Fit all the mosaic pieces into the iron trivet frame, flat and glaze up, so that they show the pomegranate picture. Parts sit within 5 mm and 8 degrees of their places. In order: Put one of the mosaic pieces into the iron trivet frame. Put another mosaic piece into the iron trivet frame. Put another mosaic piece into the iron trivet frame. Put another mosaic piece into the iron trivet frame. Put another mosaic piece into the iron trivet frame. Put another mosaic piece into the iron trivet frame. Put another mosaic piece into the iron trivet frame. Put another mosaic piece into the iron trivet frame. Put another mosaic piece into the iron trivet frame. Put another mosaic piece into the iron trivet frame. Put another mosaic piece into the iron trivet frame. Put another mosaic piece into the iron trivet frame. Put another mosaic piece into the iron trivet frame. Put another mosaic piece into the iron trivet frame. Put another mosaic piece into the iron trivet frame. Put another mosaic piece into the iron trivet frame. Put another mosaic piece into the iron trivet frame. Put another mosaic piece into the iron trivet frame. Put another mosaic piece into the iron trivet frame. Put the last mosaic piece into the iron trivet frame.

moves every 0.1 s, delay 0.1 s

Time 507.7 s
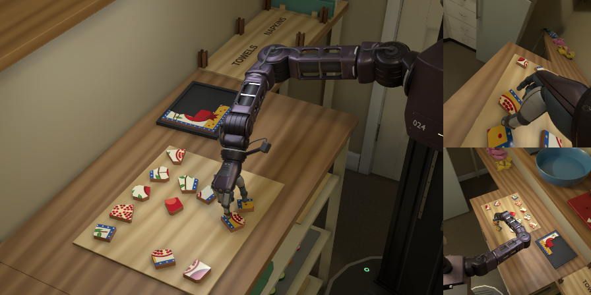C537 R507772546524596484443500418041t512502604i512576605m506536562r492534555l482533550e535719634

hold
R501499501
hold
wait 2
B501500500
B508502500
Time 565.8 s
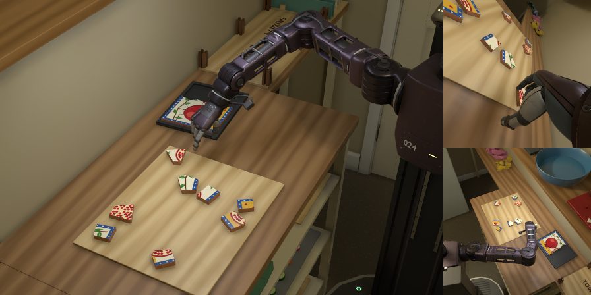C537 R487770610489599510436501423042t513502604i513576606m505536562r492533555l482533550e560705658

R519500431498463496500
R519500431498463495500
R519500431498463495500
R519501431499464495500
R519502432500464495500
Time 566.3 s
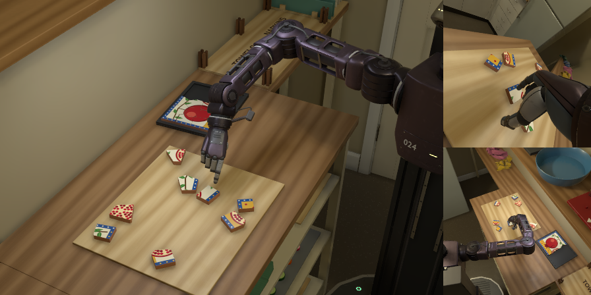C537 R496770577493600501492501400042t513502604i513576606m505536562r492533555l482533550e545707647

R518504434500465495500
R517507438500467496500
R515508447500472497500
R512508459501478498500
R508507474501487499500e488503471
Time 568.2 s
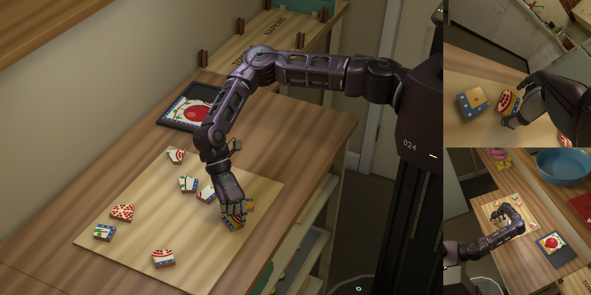C537 R505775544500600500551500414042t513502604i513576606m505536562r492533555l482533550e524710615

R501507498
R501509499
R500509500
R501507500
R501504499t500506500i500496500
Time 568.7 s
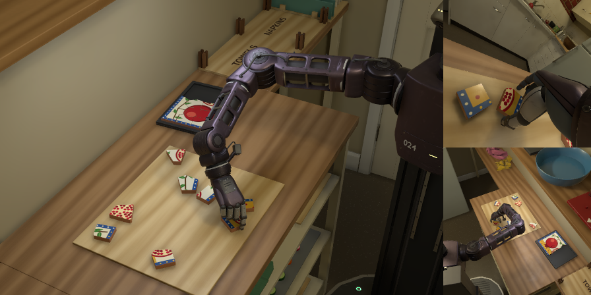C537 R505778544500600500551500414042t513502604i513576606m505536562r492533555l482533550e524711614

hold
Ri500496500
Rt500504500i500496500
Rt500504500i500496500
Rt500504500i500496500
Rt500503500
Rt500507500i500492500m500500498r500501498l500500498
R501499500t501512499i501488499m500500497r500500497l501500498
R501496500
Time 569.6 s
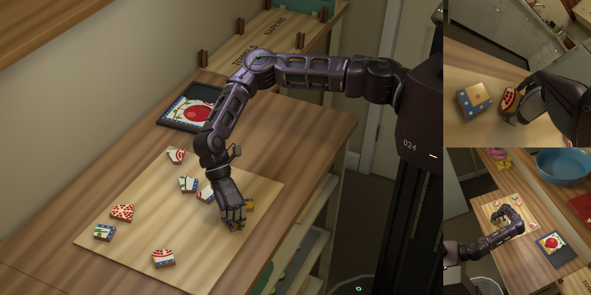C537 R505779543500600500551500414032t513509604i513571606m505536562r492534555l482533550e524712614

R501491500t501513499i501487499m500500497r500500498l501501498
R501485500m500500497r500500498
R501482501500501500500r500500498l500500498
R501485506500506500500m500500497r500500498l500500498
R501490513500512500500
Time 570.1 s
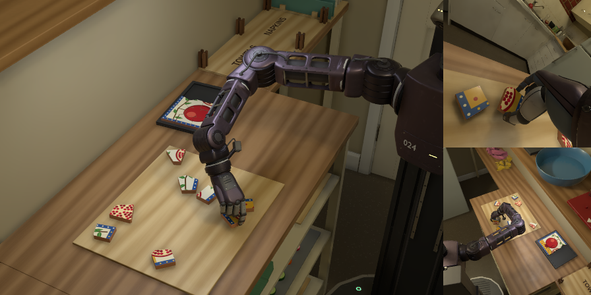C537 R505774543500600500551500414031t513509605i513569606m505536557r492534551l483534547e524710615

R501494524500520500500m500500497r500500498l500500498
R502496532500527500500
R502498539500533500500
R502498541500535500500m500501499r500501499l500501499
R501499542500536500500
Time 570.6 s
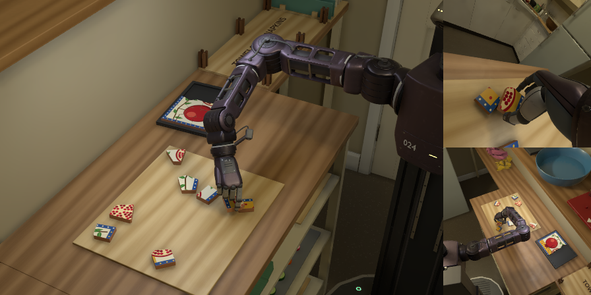C537 R505771557500600500513500401031t513509605i513569606m506536554r492534549l482533544e535708636

R501499542500537500500
R501499542500537500500e538500535
R501499542500538500500r499501499l500501499e538502532
R501499542500537500500e536501528
R501500542500537500500e535499523
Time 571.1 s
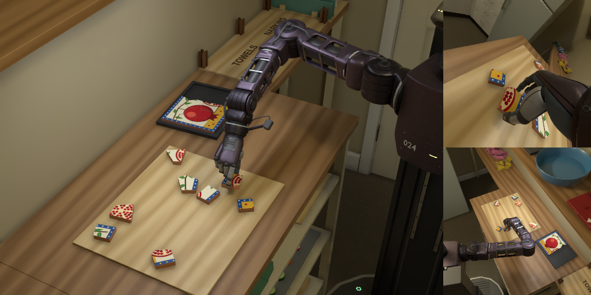C537 R505771576500600500459500409032t513509605i513569606m505537553r492535548l482535543e549708650

R501500542501537499500e533502520
R500500542500537500500
R500499542500538500500
R500499542500538500500
R500499542501538500500
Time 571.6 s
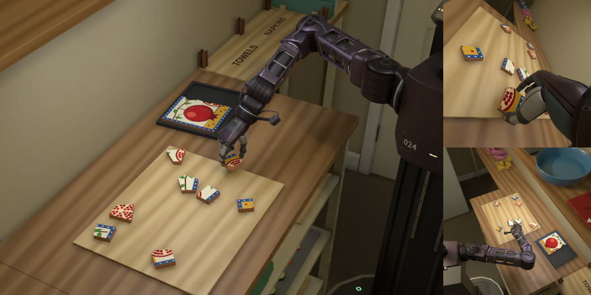C537 R505771597500600500414500449032t513509605i513569606m505537553r491535547l482535543e565709660

R500500541501537500500e520509507
R500500541500537500500e518512505
R500500541500537500500
R500499542501537500500
R501499542501537500500e504493502
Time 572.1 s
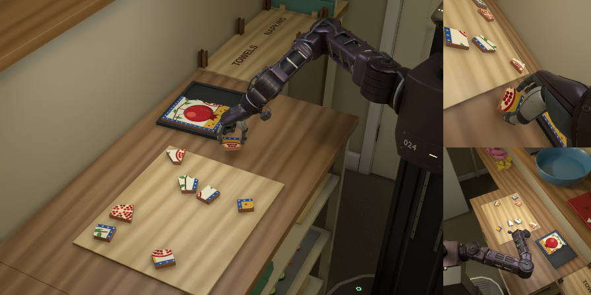C537 R505771619500600500401500515032t513509605i513569606m505537553r491535547l482535543e576714664

R500499542501537500500e497481501
R500500542501537500500e491474499
R500500541500537500500
R500499541500537500500
R500499541500537500500
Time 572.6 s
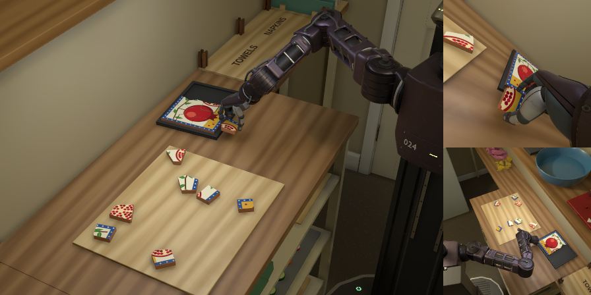C537 R505771638500600500424500565032t513509605i513569606m505537553r491535547l482535543e574707664

R500499542501537500500
R500499541501537500500e471453486
R501500541501537500500e468451483
R500500541501538500500e469465482
R500500542501538500500e474486485
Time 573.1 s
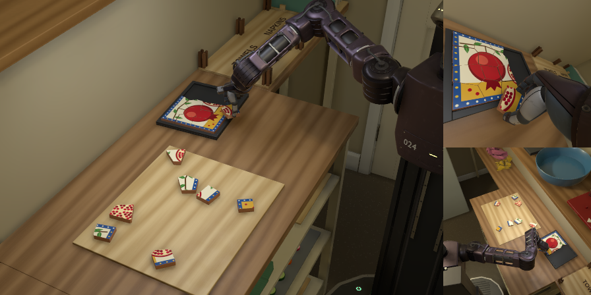C537 R505771659500600500475500597032t513509605i513569606m505537553r491535547l482535543e567696660

R501501540501535500500e476493486
R501503537501532500500e477498486
R500503528500525500500e480502488
R500503520500518500500e484504490
R501501510501510500500
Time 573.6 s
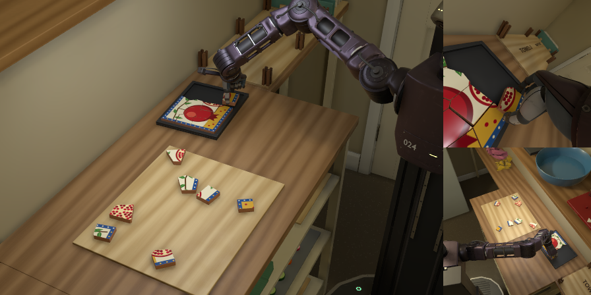C537 R505772677500600500530500595032t513509605i513569606m505537553r491535547l482535543e556692654

hold
hold
hold
hold
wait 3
R500499498
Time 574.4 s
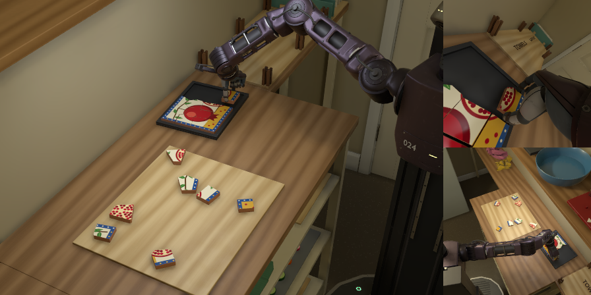C537 R505773680500600501538499592032t513509605i513569606m505537553r491535547l482535543e554692652

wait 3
R500502498499500501500
R499504498
R499506498e494501496
R500506498e493500495
R501505498e493501496
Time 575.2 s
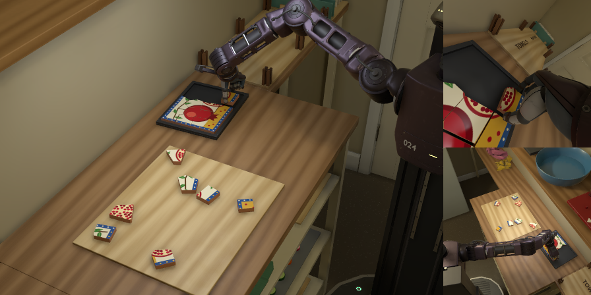C537 R505774679500600499538501592032t513509605i513569606m505537553r491535547l482535543e553693652

R501504499
R501502498
hold
R501499497
R501499497
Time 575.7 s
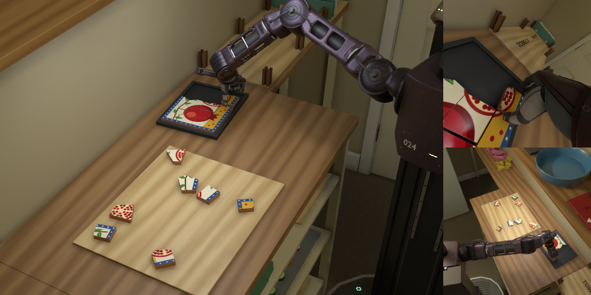C537 R505776679500600500538501592032t513509605i513569606m505537553r491535547l482535543e551693651

hold
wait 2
R501500499t500507500i500494500
Rt500499500i500499500
Rt500498500i500502500
Rt500496500i500504500
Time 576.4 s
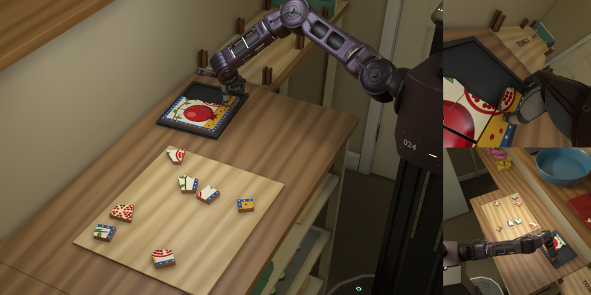C537 R505777679500600500538501592033t513509605i513570606m505537553r491535547l482535543e551693651

Ri500504500
hold
R500498499
R500495499
R500491499t500499500m500499504r500498502l500500502e499495498
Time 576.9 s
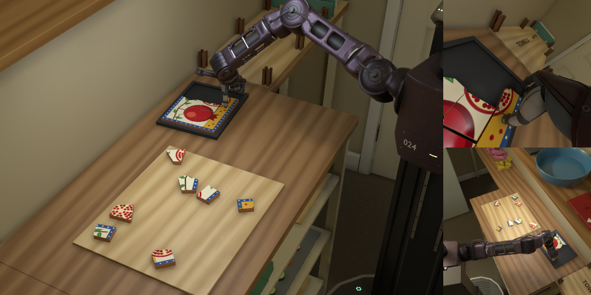C537 R505776679500600499538501592038t513505605i513573606m505537553r491535547l482535543e551693651

R501487498i500501500m500499506r500499505l500498504e500491498
R498486493501498500500t500497500i500503500m500499506l501497504e500490497
R493487484501494501500m500500505r500500503l501498504e498490496
R485491472501488502500r500500502l500500502e493489491
R478493458501482503500m500501502l500500502e490490489
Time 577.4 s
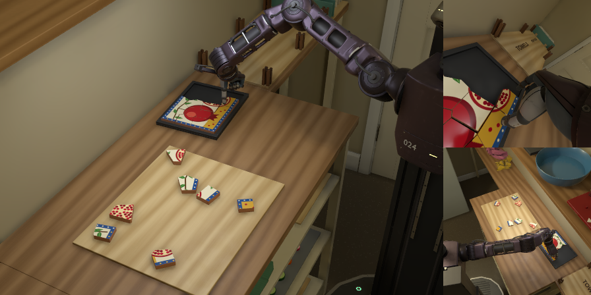C537 R502770674498600500531500595041t513502605i513576606m505536561r491534552l482533548e551687649

R472496447501477504500r500500502
R468498439500474504500m500500501e488503491
R466500437500473505500r500500502l501500501e486509491
R465500436500472505500
R465500436499472505500
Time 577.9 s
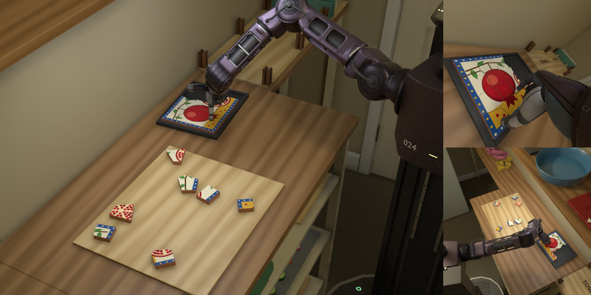C537 R489770649492600500495500600042t513502605i513576606m505537562r491534555l482533550e547687645

R465500436498471505500
R466500437498472505500
R465500436498471505500
R465499436498472505500
R465500436497472504500
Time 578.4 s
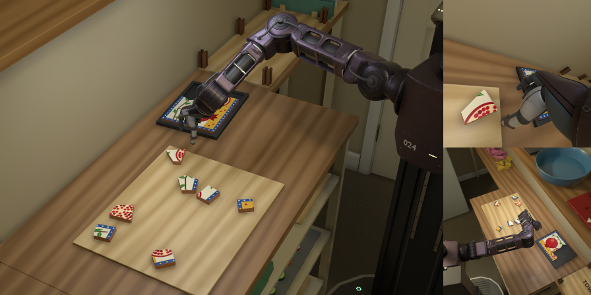C537 R472770618487599493450500586042t513502605i513576606m505536562r491534555l482533550e540700642

R465500437496472504500
R464500437496471504500
R464500436496471504500e484537466
R464501436496471504500
R465501438496472503500
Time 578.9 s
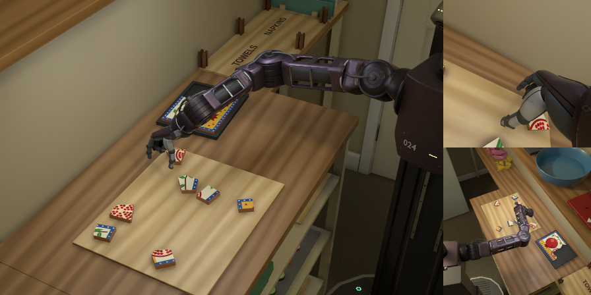C537 R455770588488597481416501554042t513502605i513576606m505536562r491534555l482533550e533721630

R467502441496474503500
R472502449496477502500
R479502461497483502500
R487501475498489501500
R495500489499495501500
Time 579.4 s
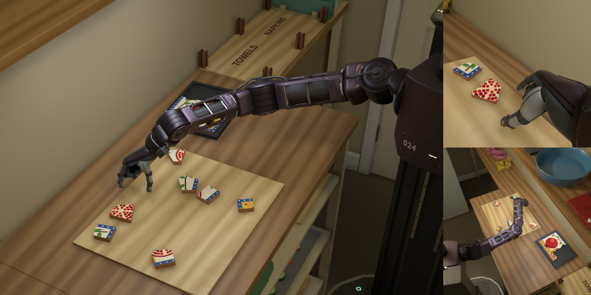C537 R441771563495596471402501519042t513502605i513576606m505536562r491534555l482533550e525730606

hold
hold
R501499500
hold
hold
